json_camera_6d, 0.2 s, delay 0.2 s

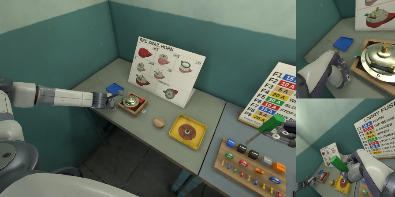R 374 94 432, -83 -13 54, 48 -65 59, 11, tips 15 29 124, 16 65 126, 7 45 63, -10 43 56, -22 42 51. L -202 48 831, 20 60 77, 33 70 -63, 0, tips 18 -36 106, 19 -54 108, 7 -43 67, -9 -41 61, -21 -40 55. Base. Head 24 48. Camera 646, 0 -67 -74
{"right": {"position": [0.374, 0.094, 0.432], "rotation": [-0.270, -0.749, -0.605, 0.481, -0.649, 0.589], "gripper": 0.011, "thumb": [0.015, 0.029, 0.124], "index": [0.016, 0.065, 0.126], "middle": [0.007, 0.045, 0.063], "ring": [-0.010, 0.043, 0.056], "little": [-0.022, 0.042, 0.051]}, "left": {"position": [-0.202, 0.048, 0.831], "rotation": [0.924, -0.379, 0.059, 0.328, 0.702, -0.632], "gripper": 0.000, "thumb": [0.018, -0.036, 0.106], "index": [0.019, -0.054, 0.108], "middle": [0.007, -0.043, 0.067], "ring": [-0.009, -0.041, 0.061], "little": [-0.021, -0.040, 0.055]}, "base": [0.000, 0.000, 0.000], "head": [0.420, 0.838]}

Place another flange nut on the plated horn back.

{"right": {"position": [0.374, 0.094, 0.432], "rotation": [-0.270, -0.749, -0.605, 0.481, -0.649, 0.589], "gripper": 0.000, "thumb": [0.016, 0.040, 0.120], "index": [0.017, 0.052, 0.122], "middle": [0.007, 0.045, 0.063], "ring": [-0.010, 0.043, 0.056], "little": [-0.022, 0.042, 0.050]}, "left": {"position": [-0.202, 0.043, 0.825], "rotation": [0.924, -0.379, 0.059, 0.328, 0.702, -0.632], "gripper": 0.000, "thumb": [0.018, -0.039, 0.105], "index": [0.019, -0.051, 0.106], "middle": [0.007, -0.044, 0.066], "ring": [-0.010, -0.041, 0.059], "little": [-0.021, -0.040, 0.054]}, "base": [0.000, 0.000, 0.000], "head": [0.418, 0.837]}
